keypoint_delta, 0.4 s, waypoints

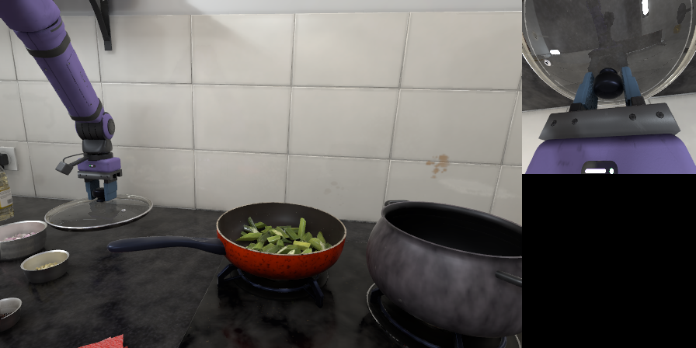R -435 252 761, 0 100 -1, -99 0 14, 39. Camera 339, 1 23 97, 100 -3 0

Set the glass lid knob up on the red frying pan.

R562398472490499501510499500
